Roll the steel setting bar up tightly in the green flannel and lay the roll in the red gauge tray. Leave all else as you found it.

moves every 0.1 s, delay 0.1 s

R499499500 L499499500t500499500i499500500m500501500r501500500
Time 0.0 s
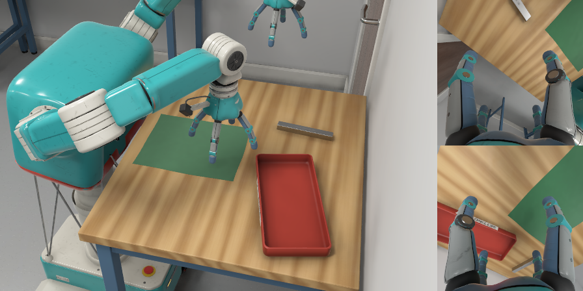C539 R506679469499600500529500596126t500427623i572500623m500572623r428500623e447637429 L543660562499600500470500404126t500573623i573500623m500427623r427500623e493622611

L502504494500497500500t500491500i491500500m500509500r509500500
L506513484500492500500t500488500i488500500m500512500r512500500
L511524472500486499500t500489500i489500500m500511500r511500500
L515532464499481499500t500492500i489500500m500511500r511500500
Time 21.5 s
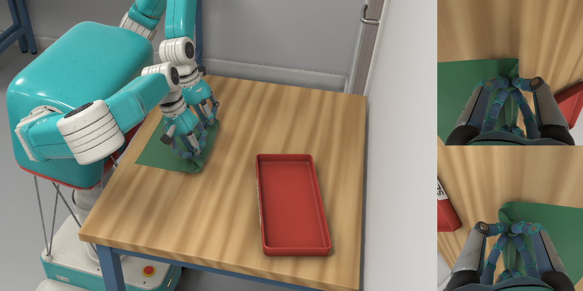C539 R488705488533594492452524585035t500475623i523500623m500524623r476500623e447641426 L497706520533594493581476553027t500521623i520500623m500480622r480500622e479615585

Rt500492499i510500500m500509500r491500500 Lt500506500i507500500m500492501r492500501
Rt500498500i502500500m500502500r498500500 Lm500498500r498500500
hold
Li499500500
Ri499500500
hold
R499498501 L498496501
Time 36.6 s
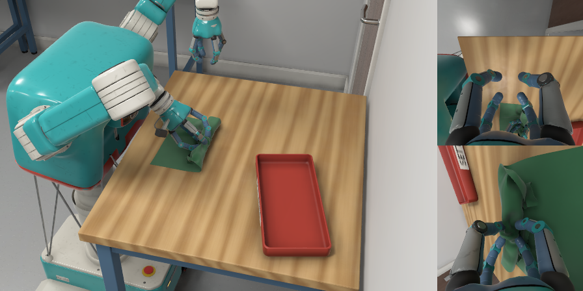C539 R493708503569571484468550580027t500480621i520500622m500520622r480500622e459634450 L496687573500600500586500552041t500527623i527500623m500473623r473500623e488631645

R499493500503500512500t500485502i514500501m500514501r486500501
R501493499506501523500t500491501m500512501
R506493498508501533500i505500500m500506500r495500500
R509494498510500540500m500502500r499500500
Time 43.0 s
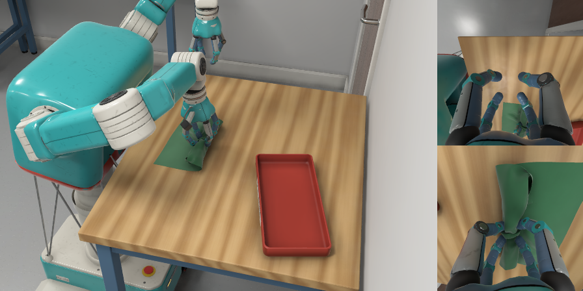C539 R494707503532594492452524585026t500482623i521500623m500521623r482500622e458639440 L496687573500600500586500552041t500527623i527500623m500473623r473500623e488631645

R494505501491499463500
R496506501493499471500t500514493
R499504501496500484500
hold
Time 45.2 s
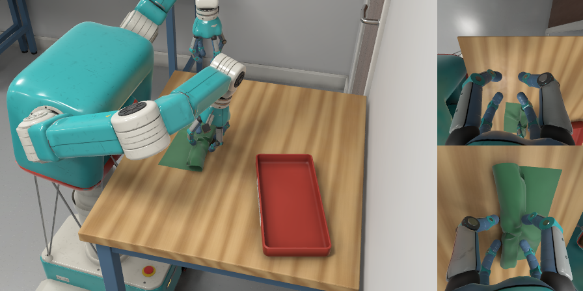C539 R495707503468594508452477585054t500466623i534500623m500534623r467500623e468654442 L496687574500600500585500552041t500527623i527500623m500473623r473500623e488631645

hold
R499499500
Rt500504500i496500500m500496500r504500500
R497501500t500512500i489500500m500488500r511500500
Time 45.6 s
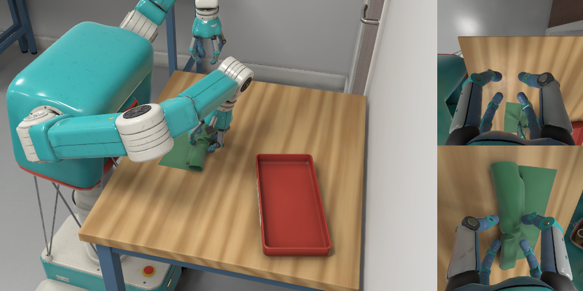C539 R495707503467594508452476584054t500467623i534500623m500534623r467500623e468654442 L496687573500600500586500552041t500527623i527500623m500473623r473500623e488631645

R495503501t500512500i489500500m500488500r511500500
Rt500512500i488500500m500488500r512500500
Rt500505500i489500500m500494500r510500500
R499499500t500506500i495500500m500493500r505500500
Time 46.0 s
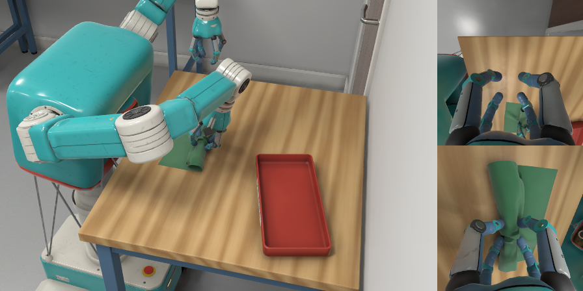C539 R494708503467594508452476584031t500479624i523500624m500523624r478500623e468654442 L496687573500600500586500552041t500527623i527500623m500473623r473500623e488631645

Rt500502499i493500499m500493499r506500499
Rt500507497i491500496m500491496r508500496
R499499500499500498500t500511495i485500493m500485493r514500494
R499498500497500489500i486500494
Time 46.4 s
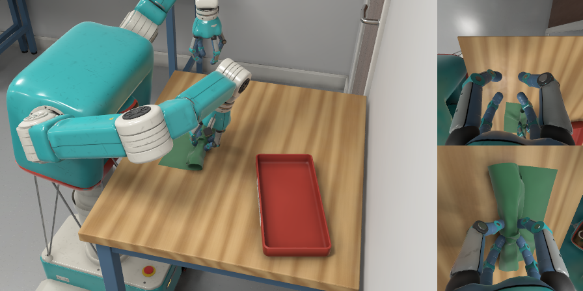C539 R494708503468594508452477584028t500480624i521500624m500521624r480500624e467654441 L496687573500600500586500552041t500527623i527500623m500473623r473500623e488631645

R499496501495500477500t500509496i487500495m500488495r512500495
R497496501492500466500t500510496i487500495m500487495r513500495
R494497501490500459500
R492498502489500457500t500511495i485500493m500485493r515500493
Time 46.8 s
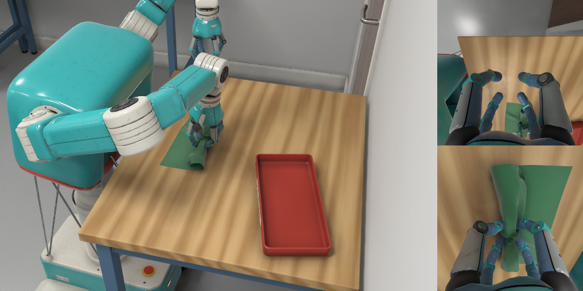C539 R494708503508600497448506585026t500481624i520500624m500520624r481500624e459642439 L496687573500600500586500552041t500527623i527500623m500473623r473500623e488631645

R492500502490500458500t500512495i483500492m500483492r516500492
R494502502491499463500t500513494i481500491m500481491r518500491
R495502501493499471500t500514494i481500491m500481491r519500491e512499522
R497501501497500483500t500512494i483500492m500483492r517500492e514509511
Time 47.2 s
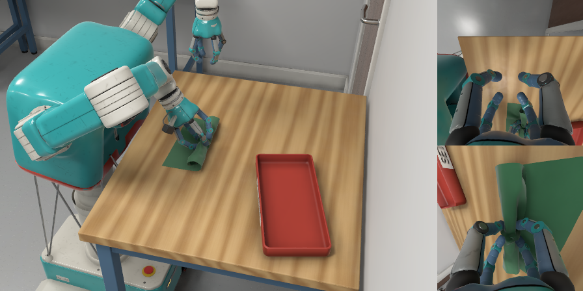C539 R493708503562577484463546581025t500481624i519500623m500519623r481500624e458634448 L496687574500600500586500552041t500527623i527500623m500473623r473500623e488631645

Rt500512495i484500493m500484493r516500493
hold
Rt500513494i482500492m500482491r518500491
Rt500514493i480500491m500480490r520500490
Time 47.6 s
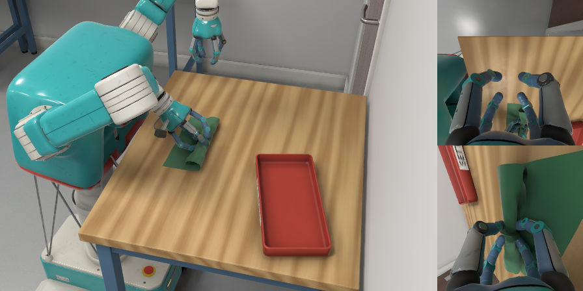C539 R492708503569570483468550581025t500481624i519500623m500519624r481500624e460636449 L496687574500600500586500552041t500527623i527500623m500473623r473500623e488631645

Ri481500491m500481490r519500490
R500499501t500505497i492500495m500491495r509500495
R499498501t500492499i506500499m500506499r493500499
R498496501t500486500i514500500m500513500r486500500
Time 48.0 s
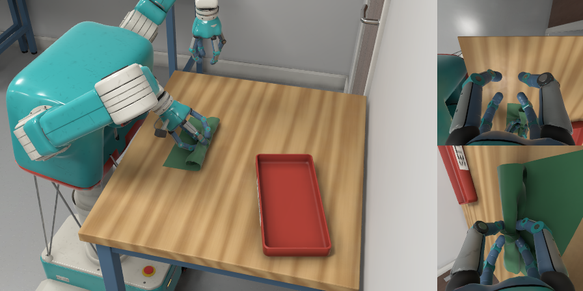C539 R492708503569571483468550581028t500479623i520500622m500520623r479500623e460636449 L496687573500600500586500552041t500527623i527500623m500473623r473500623e488631645

R498494500501500504500t500486500i515500501m500515500r486500500
R499494500503500515500t500491500i511500500m500511500r490500500
R502494499506500527500t500497500i504500500m500504500r496500500
R506493498509500536500
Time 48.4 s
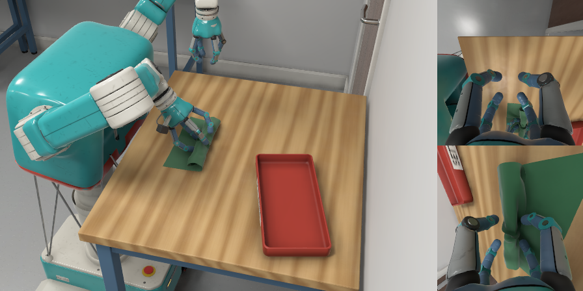C539 R492706503551585487459538583055t500466623i534500623m500534623r467500623e457637443 L496687574500600500586500552041t500527623i527500623m500473623r473500623e488631645

R509494498511500542500t500501500
R510498499511500544500
R508502499510500541500
R504504499509500534500
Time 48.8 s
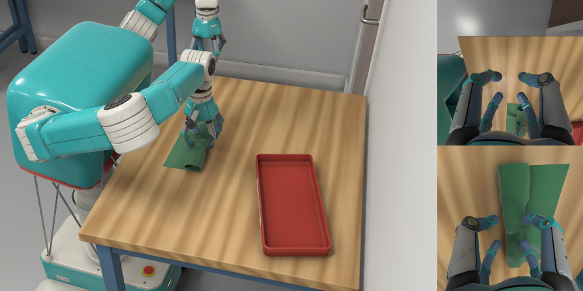C539 R495706503489599502449492586054t500467623i533500623m500534623r466500623e464649439 L496687574500600500585500552041t500527623i527500623m500473623r473500623e488631645

R501504500506500525500
R500502500503500513500
hold
hold
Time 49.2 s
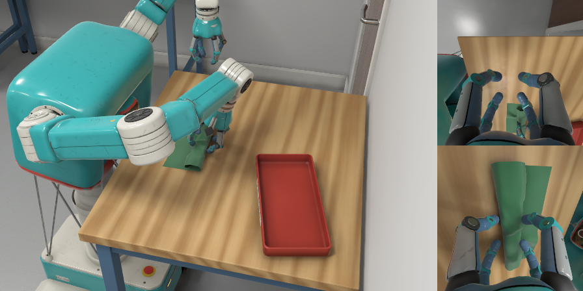C539 R495707503466594509452475584053t500467623i533500623m500533623r466500623e468655441 L496687574500600500586500552041t500527623i527500623m500473623r473500623e488631645

hold
R495501502t500506500i494500500m500493500r507500500
R491502502t500512500i488500500m500488500r512500500
R493501501t500512500i488500500m500488500r512500500
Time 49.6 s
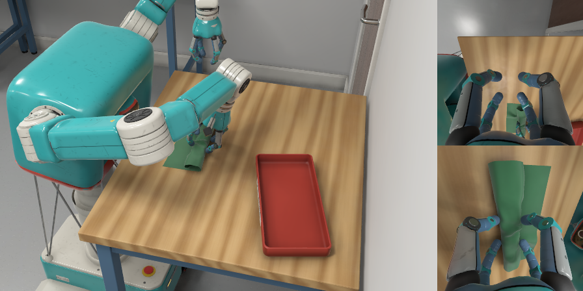C539 R493708503467594508452476584043t500472623i529500623m500528623r471500623e468655441 L496687573500600500586500552041t500527623i527500623m500473623r473500623e488631645

R497500501t500512500i488500500m500488500r513500500
Rt500503499i496500499m500495498r506500498
Rt500508497i489500496m500488496r512500496
Rt500509496i488500495m500487495r512500495
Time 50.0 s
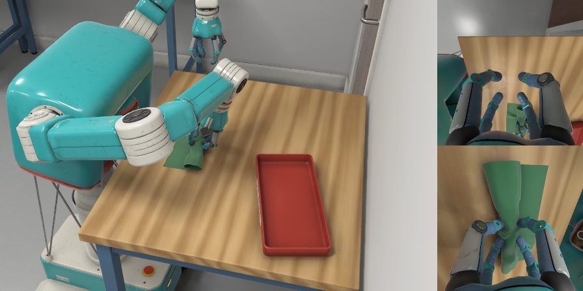C539 R492708503467594508452476584032t500478624i523500624m500523624r478500624e468655441 L496687573500600500586500552041t500527623i527500623m500473623r473500623e488631645

R499500500499500498500
R500499500497500488500i489500496m500487495
R501498500494500476500t500509497i487500496m500486495r512500495
R499498500491500465500t500509496i486500495m500484494r514500494
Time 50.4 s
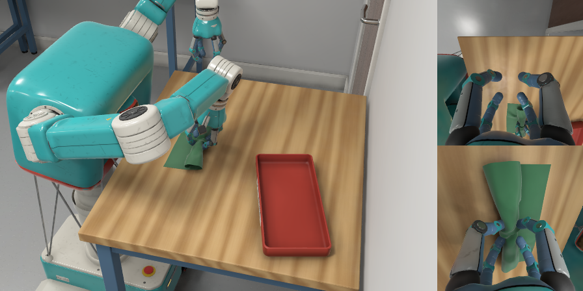C539 R493707503484599504449489585029t500480623i522500623m500522624r479500623e465650439 L496687574500600500586500552041t500527623i527500623m500473623r473500623e488631645

R497499500489500458500t500510496i485500494m500484493r514500494
R495501500489499456500i484500494m500483493r515500493
R494504501490499457500t500511495i483500493m500482492r516500492
R495505501491500463500t500512495i482500492m500481492r518500492
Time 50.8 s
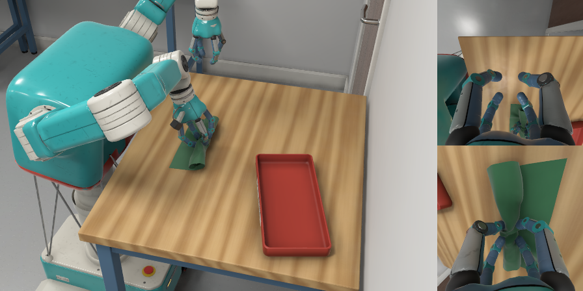C539 R492707503547588488456535583027t500481623i521500623m500521623r480500623e457637442 L496687574500600500586500552041t500527623i527500623m500473623r473500623e488631645

R496506501493500471500t500513494i481500491m500480491r519500491e513500524
R498504501497499484500i480500490m500479490e513509513
Rt500513494i479500489m500478489r520500490e507507503
R501502500500500499500
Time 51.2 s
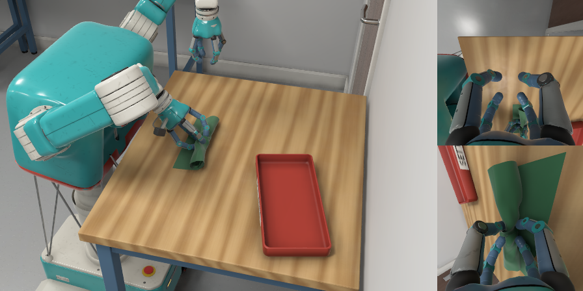C539 R492707504569571484468550580026t500482622i521500623m500521624r481500622e460637448 L496687573500600500586500552041t500527623i527500623m500473623r473500623e488631645

hold
hold
hold
R500501500t500512494i480500490m500479489r518500491
